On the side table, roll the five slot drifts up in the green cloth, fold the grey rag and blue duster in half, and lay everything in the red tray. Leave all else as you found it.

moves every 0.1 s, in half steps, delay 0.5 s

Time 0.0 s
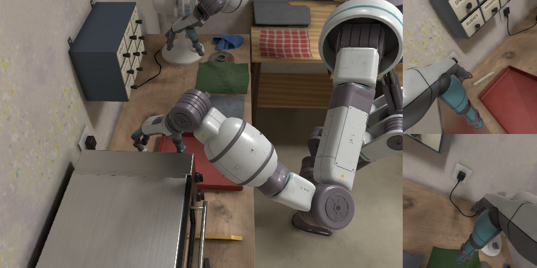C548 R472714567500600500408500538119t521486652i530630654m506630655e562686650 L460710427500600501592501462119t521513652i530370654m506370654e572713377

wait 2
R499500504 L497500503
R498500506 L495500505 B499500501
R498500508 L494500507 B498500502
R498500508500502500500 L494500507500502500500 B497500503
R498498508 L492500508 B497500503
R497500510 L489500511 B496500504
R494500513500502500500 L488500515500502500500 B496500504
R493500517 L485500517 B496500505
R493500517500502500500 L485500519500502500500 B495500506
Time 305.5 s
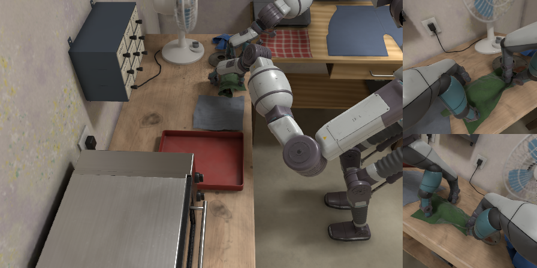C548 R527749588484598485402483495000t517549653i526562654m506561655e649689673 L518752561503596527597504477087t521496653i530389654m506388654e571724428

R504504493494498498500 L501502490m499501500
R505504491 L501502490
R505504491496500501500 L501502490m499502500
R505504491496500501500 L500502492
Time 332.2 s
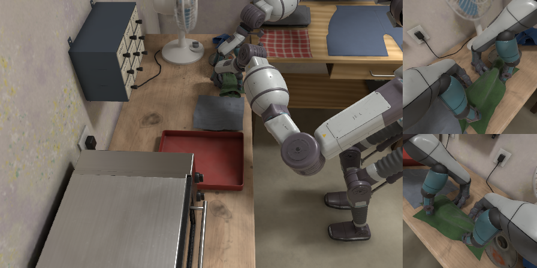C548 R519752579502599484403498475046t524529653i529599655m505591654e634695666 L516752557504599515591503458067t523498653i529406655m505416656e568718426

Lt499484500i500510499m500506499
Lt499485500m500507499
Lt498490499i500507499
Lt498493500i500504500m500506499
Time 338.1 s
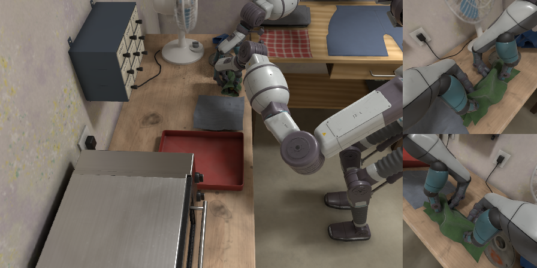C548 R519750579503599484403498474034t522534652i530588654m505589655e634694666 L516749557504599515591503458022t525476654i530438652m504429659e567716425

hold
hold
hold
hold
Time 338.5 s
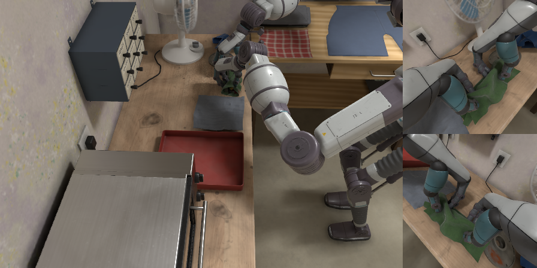C548 R519750579503599484403498475034t523534652i530588654m505589655e634694666 L516749557504599515591503458021t526475654i530439652m505429659e567716425

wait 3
L498502501
hold
hold
Li500501500
hold
Rt500512498m501492498 L498502501t497482497
Li500501500
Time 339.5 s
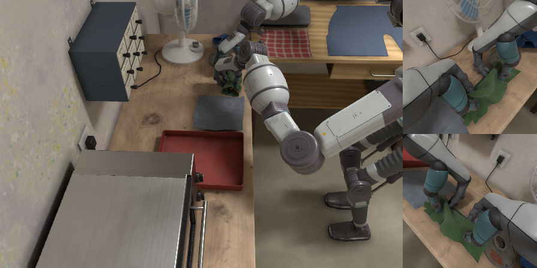C548 R519750579503599484403498475033t523534652i530587654m505589655e634694666 L516748557504599515591503458019t526473653i530439651m504429659e566716426

hold
Rt500513497i500496499m500491498 L500504500t497483497i500502500
Rm500490498
Rt499509498i500499500m500493498 L500508500t497487497i500496501m501510495
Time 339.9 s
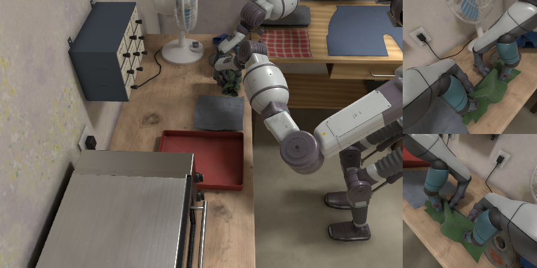C548 R519750579502599484403498475033t523534652i530587654m505589655e634694666 L516748557504599515591502458019t526473653i530440652m504429659e566716426

Rt498494500i500509501m501504499 L500514500t496502500i500478504m501491499
R498504499498500499500t498479501i500519502m501514499 L500516500501500498500t496516500i500461503m500476497
R498502499t498475500i500520501m501516499 L500512500t496520500i500461501m500471498
R498500501t499476500i500516500m500513500 L500502500502500499500t498519499i500475499m501476497
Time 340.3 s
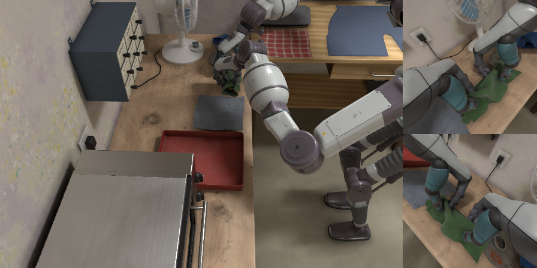C548 R519750579502599484403498475032t523535653i530586654m505589656e634694666 L516748557504599515591502458016t526470654i530440652m504428659e566716425

R499494502498498499500t500490499i500506499 L502494499502500499500t499508499i500489499m501486497
R502490501t500498500i500501500m500502500 L503494497502502499500m501494498
R502490501498500499500 L503492497502502499500t500499500
R499492502496500499500i500499500 L501492496503502497500
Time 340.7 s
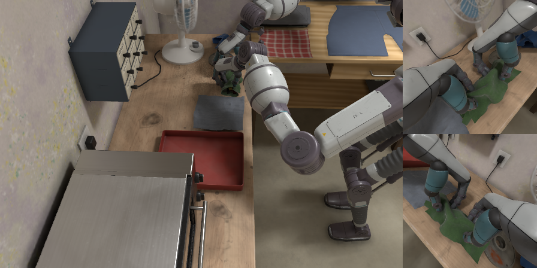C548 R519750579503599483403498475054t522523654i530598655m506597655e634694666 L516750557505599515591502458047t523479654i530411656m505413657e567717425

R499490504496498499500 L502490494
R501488504 L502490494503500497500
R501488504499498498500 L502490494503502497500
R501490502497498497500 L501490496
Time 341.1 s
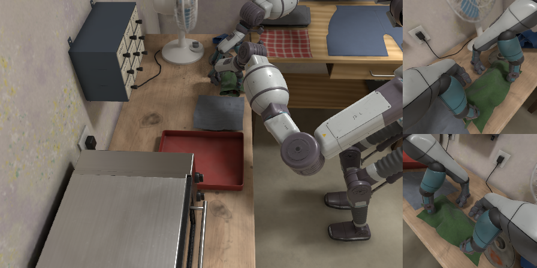C548 R519749579503598483404498474077t521509653i530607655m506606655e634693667 L517749556506598517590502457077t521491653i530394655m506394654e567717424

R501490502 L501488496502502499500
R501490504496498499500 L503490497503502497500
R501490504497498497500 L503490497503502497500
R501490502 L503490497
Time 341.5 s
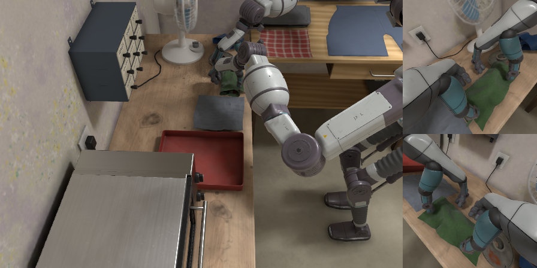C548 R519746580504598481404498473076t521509653i530606654m506606655e635692667 L517747556508598519590501457076t521490653i530394655m506394655e568716423

R500492500498500499500 L503492497502500499500
R500494500498500499500 L501494498502500499500
R501496502 L501496498
hold
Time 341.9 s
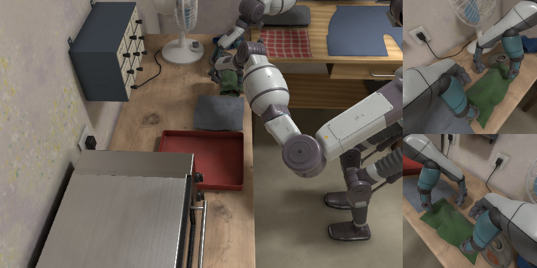C548 R520744581505597478404499471076t521509653i530606654m506606655e635691668 L518744555510597520589500455076t521490653i530394655m506394655e568716421

R500500500
L500500500
hold
hold
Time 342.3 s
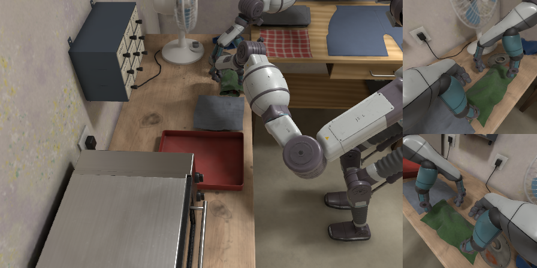C548 R520742581507597477404500471076t521509653i530606654m506606655e635690668 L518743554511597522589500455076t521490653i530394655m506394655e568716420

L499498498502504501500
R499500498 L497498495501506502500
R500500494502504501500 L495496488501510504500
R500498492504506501500 L494496486502514507500
R500498492504506499500 L489494480504520509500e503484466
R499500489504508499500 L488492476503524511500
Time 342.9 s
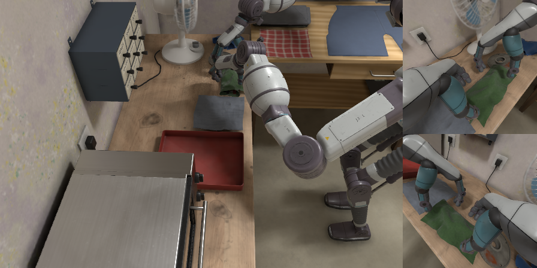C548 R520742581507597477404500471076t521509653i530606654m506606655e635690668 L518742554511597522589500454076t521490653i530394655m506394655e568715420

R499500487506510500500 L486490474503526513500
R499500487508510502500 L488492474505528512500
R499500487506508502500 L486492474505528512500
R499500487506508500500 L485494473505526512500
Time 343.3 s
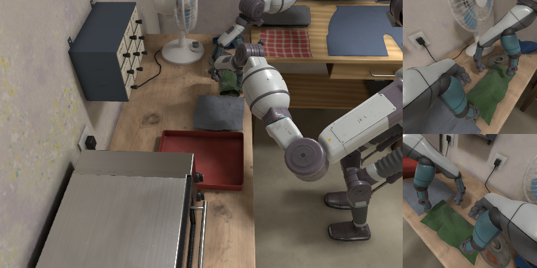C548 R520742580506598479403500474076t521509653i530606654m506606655e634691668 L517741551509597522583505445076t521490653i530394655m506394655e568714415

R497498487506508500500 L484494475505526512500
R497498489506510502500 L484498475505526512500
R499500489506510502500 L486498475509524513500e511484468
R499500487506508500500 L488500476513522512500
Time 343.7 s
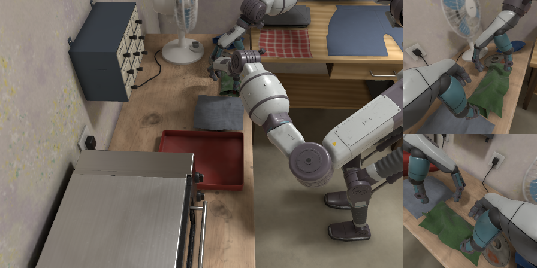C548 R520742577504598483402501481076t521509653i530606654m506606655e632693666 L514739546504597523570514430076t521490653i530394655m506394655e570710407

R500498485508508500500 L486500475518522511500
R499498487508510502500 L485504477518522511500
R497500487506510502500 L483504477518522511500
R497500489506508500500 L483504477518522511500
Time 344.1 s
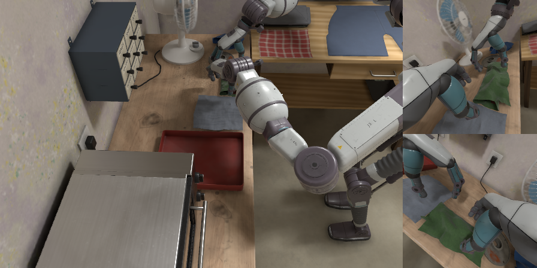C548 R519742575503599486401501488076t521509653i530606654m506606655e629695664 L510739541499596527554523419076t521490653i530394655m506394655e572707400

R499500489506508500500 L483506477518520511500
R499498487506510502500e480502488 L483506479518520511500
R499500487506510502500 L483506479518522511500
R499498487506510500500 L483506479517522513500
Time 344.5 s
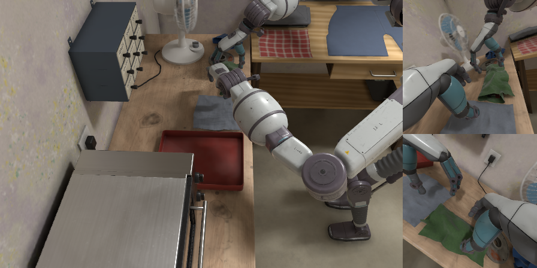C548 R519742572501600491400501495076t521509653i530606654m506606655e626697662 L507739536496592539538537415076t521490653i530394655m506394655e576707395

R499500489506508500500 L484506481517520513500
R499500489506506500500 L486504484514518510500
R500502494504506499500 L489504487511514507500
R499500496504504501500 L492502490507510504500
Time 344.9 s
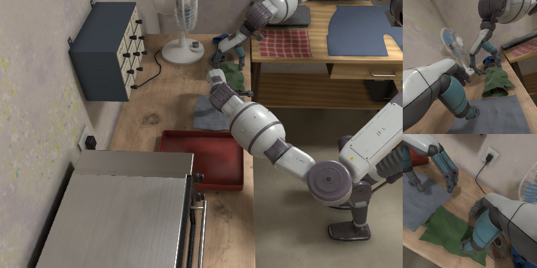C548 R519741570501600494400501501076t521509653i530606654m506606655e623698660 L504739533496587549524549416076t521490653i530394655m506394655e579712394

R499500496502502501500 L497502495503506503500
hold
L500502500500500500500
hold
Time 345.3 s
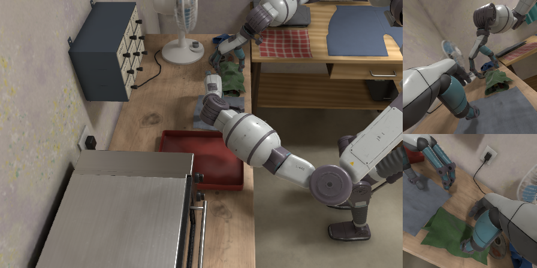C548 R518741568501600499400501508076t521509653i530606654m506606655e618700657 L500740529497580560507560420076t521490653i530394655m506394655e583722399

hold
Rt500499500i499501501m500498499
Rt500494500i497508501m500482493
Rt500486500i495515500m501460474
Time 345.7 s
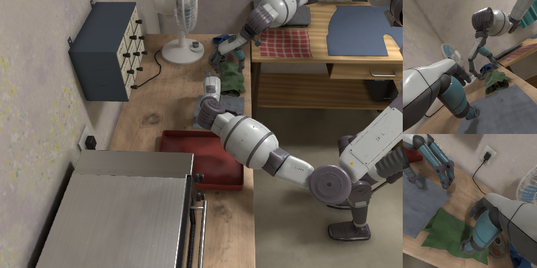C548 R518741568500600500400500508076t521509653i530606654m506606655e617700656 L500740528497579562504562422076t521490653i530394655m506394655e583723400

Rt501481499i494515499m502456454
Rt501483498i495514497m502470451
Rm502488466
Rt500496499m501497485
Rm500499495
hold
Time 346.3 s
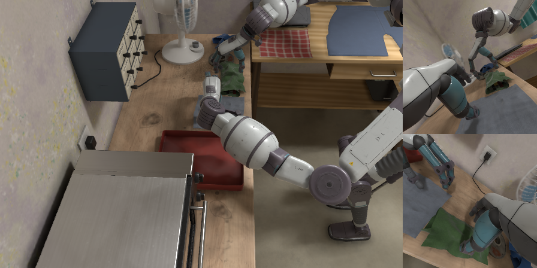C548 R518741568500600500400500508076t521499654i526618655m507574637e617700656 L500740528497579562504562422076t521490653i530394655m506394655e583723400

hold
hold
hold
hold
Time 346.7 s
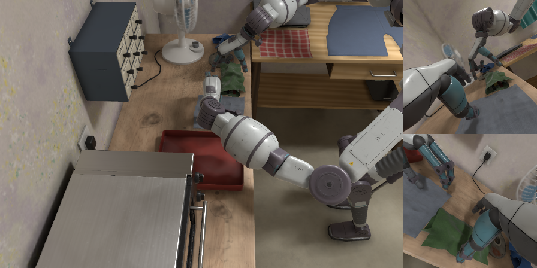C548 R518741568500600500400500508085t522486652i522629653m509554594e617700656 L500740528497579562504562421076t521490653i530394655m506394655e583723400

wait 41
Ri502501500m500501513
Ri505501501m498515539
Ri507501501m497551556
Ri506500501m498565545
Rm500552520
Rm501527502
Rm500515499
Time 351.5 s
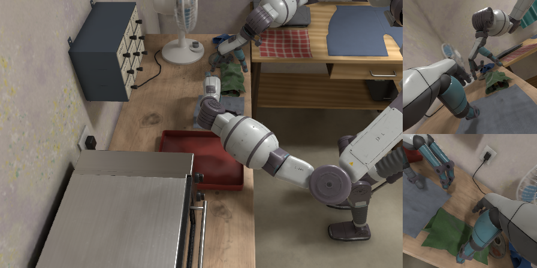C548 R518741568500600500400500508085t522486652i523630653m508554602e617700656 L500740528497579562504562421076t521490653i530394655m506394655e583723400

hold
hold
hold
hold
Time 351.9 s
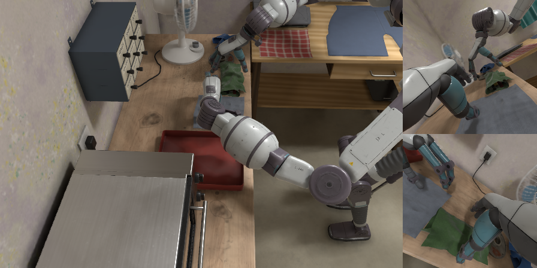C548 R518741568500600500400500508119t522486652i530630653m506621655e617700656 L500740528497579562504562421076t521490653i530394655m506394655e583723400

hold
R501500498499500502500t500509501i500496501m500496500 L501500498500496500500t500499500i500501500m500501500
R499498498501498504500t500513501i500493501m500492500 L502500499500490500500e507494481
R495496495500496506500t500514501i500491501m500490500 L503498497500484500500
R494494492500496508500t499511500i500491500m500489500 L504496495500480500500
R492496490499496512500t499511500i500490500m500489500 L502498492500474500500
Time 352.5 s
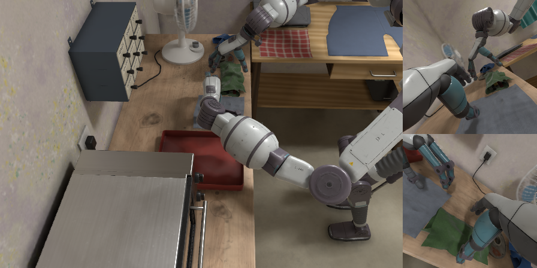C548 R518741568500600500400500508119t522486652i530630653m506630654e617700656 L500740528497579562504562421076t521490653i530394655m506394655e583723400

R491494487500496515500t500507500i500490500m500489500 L504500493500470500500
R491494487500494515500t500506500i500490500m500495500 L503498490499468502500
R491494487500494515500i500496500m500495500 L505496491499468502500
R492496490499496512500i500496500m500495500 L504496493500470500500
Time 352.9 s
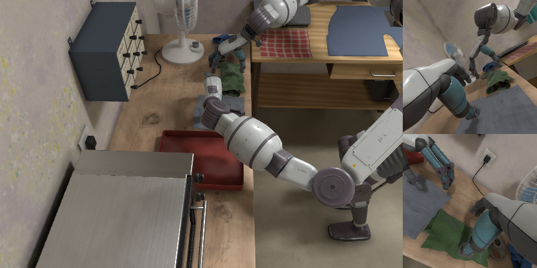C548 R517741567496600500400496506097t522502653i530619655m506619654e618700656 L500740527491579561512562422075t521490653i530395655m506394655e586722395

R492496490499496512500t500504500i500499500m500498500 L505498495500476500500
R492496492499496512500t500500501m500499500 L505496497500478500500e522522496
R492496490499494512500t500499500i500499500m500499500 L504498499500474500500
R492494490501494513500 L503498497499470502500
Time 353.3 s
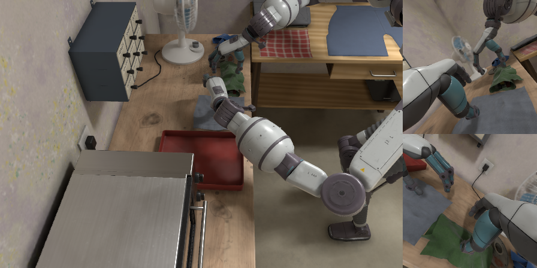C548 R515739565487599499401487503079t521509653i530608655m506610654e619702656 L500740526479579558527561426075t521490653i530395655m506394655e589719388

R491492489501494513500 L502496494499468502500
R491494487500496515500 L502498494499468502500
R489494487498496514500 L502498494499466502500
R491496487498494514500e506504502 L502498494498466501500
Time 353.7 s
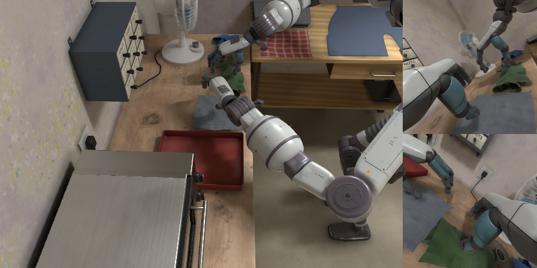C548 R513738562478597498403478500075t521511653i530606655m506607654e620703656 L500739524468579552542561433075t521490653i530395655m506394655e593720384

R489494489500494515500e506502502 L502498494498466501500
R491494489500494515500 L502498494498466501500e553576587
R489494489500494515500 L502500494498466501500
R491496489500494515500 L503500497498466499500
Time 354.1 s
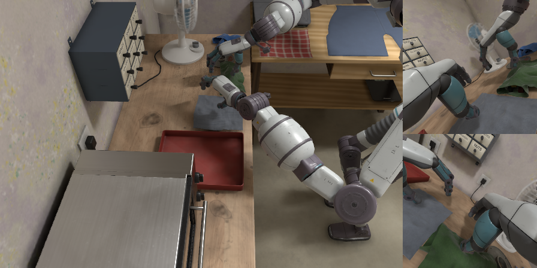C548 R511737560469595498405469497075t521510653i530606655m506606654e621705656 L500738523458579545554562443075t521490653i530395655m506394655e602735391

R492496490498496514500 L501498496498470499500
R494496492499496512500 L501500496498474501500
R494498492500496508500 L501500496498480501500
R495498495500498506500 L501500498500486500500
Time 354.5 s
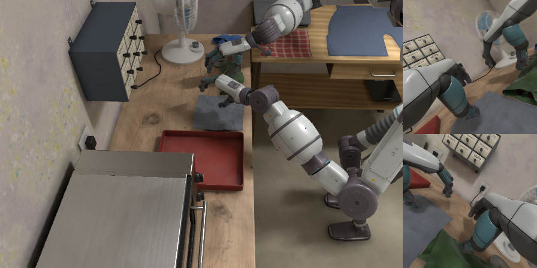C548 R508735557460591496409460492075t521510653i530606655m506606654e622706656 L500737521448579534566562457075t521490653i530395655m506394655e613751406

L500502500
hold
R500500500
L500500500
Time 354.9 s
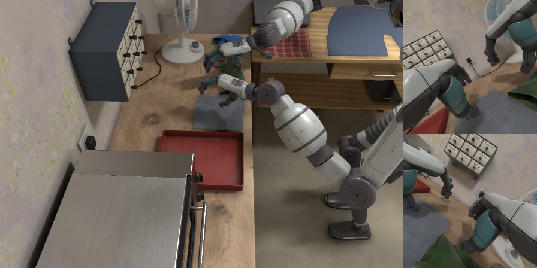C548 R506734555451587494413451489075t521510653i530606655m506606654e624709655 L500737519442579522574562472075t521490653i530395655m506394655e622762424

B499501500
B493505500
B481512499
R505496497500500500500 B468520498
L510492494499500502500 B457527497
B452531497
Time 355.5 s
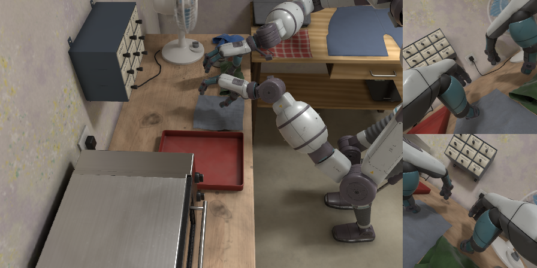C548 R505734555450586494414450489075t521510653i530606655m506606654e624709655 L500737519442579520575562475075t521490653i530395655m506394655e624763427

B452531497
B457528497
B465522497
L495504503 B478514498
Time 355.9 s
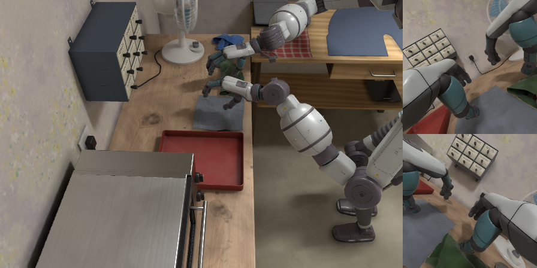C548 R514735549451587494414450490075t521510653i530606655m506606654e636709647 L508737513442579520575561474075t521490653i530395655m506394655e634763419

hold
hold
hold
hold
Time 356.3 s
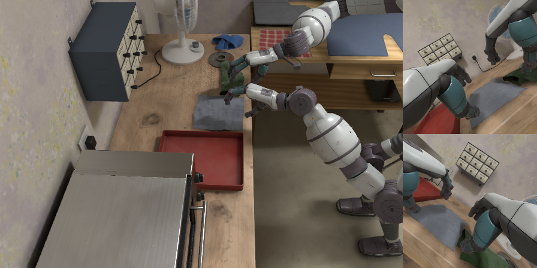C548 R532734537450586495414450490075t521510653i530606655m506606654e651709636 L527736501442579521574562474075t521490653i530395655m506394655e648763408

R503496497
hold
hold
hold
